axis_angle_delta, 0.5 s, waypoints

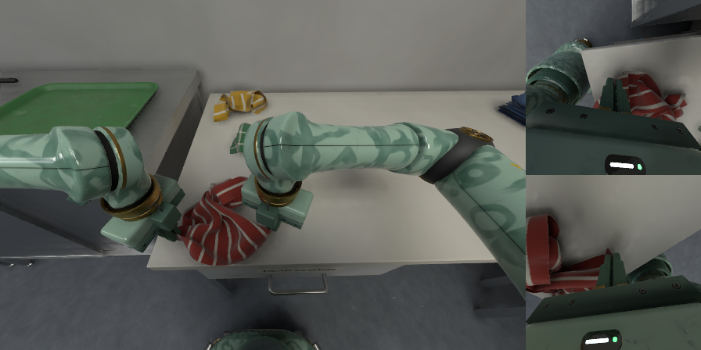R 385 -22 842, -1 0 -100, -44 -90 0, 2. L 364 185 843, 0 0 -100, 95 -31 0, 3. Base. Head 0 50. Camera 226 0 1193, 64 0 -77, 0 -100 0

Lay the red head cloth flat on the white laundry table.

right position: -0.4 -0.7 4.1; rotation: -0.05 0.04 -1.00 7.3; gripper: 0.5
left position: 0.0 -0.2 3.9; rotation: -0.03 0.09 1.00 3.7; gripper: 0.6
base: 0.0 0.0 0.0
